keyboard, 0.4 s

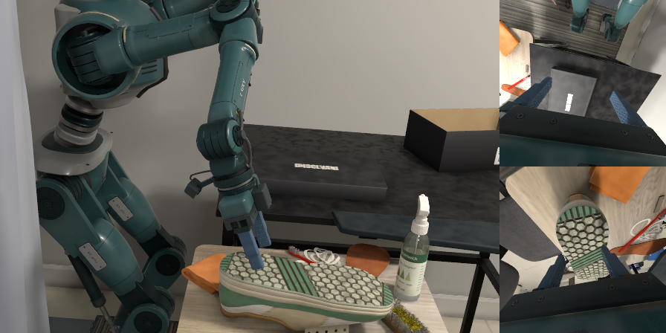R 55 524 894, 38 92 -7, 18 0 98, 67. L 2 340 1391, 0 100 0, 3 0 100, 110. Camera 662, 3 38 92, 100 -7 0

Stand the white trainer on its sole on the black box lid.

R> d5 f5 w2 e1 z43
